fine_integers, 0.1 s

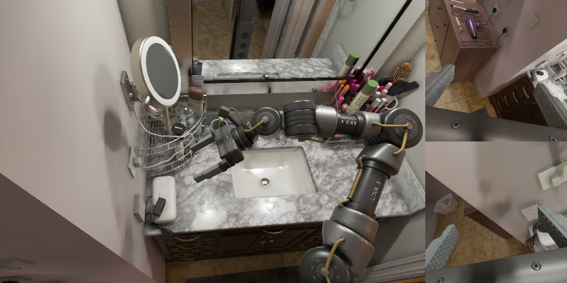R 345 -543 1387, 85 22 -48, 6 -94 -33, 110. L 363 332 1465, 64 -59 -49, -50 -81 31, 110. Camera 356 -212 1987, -8 -55 -83, -100 7 5
34493,-54340,138729,-24508,1624,-13801,11000,36349,33194,146499,22955,-4342,11547,11000

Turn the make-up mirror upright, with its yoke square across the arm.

34570,-56580,141602,-24314,4051,-14033,11000,36371,33181,146498,22961,-4346,11547,11000
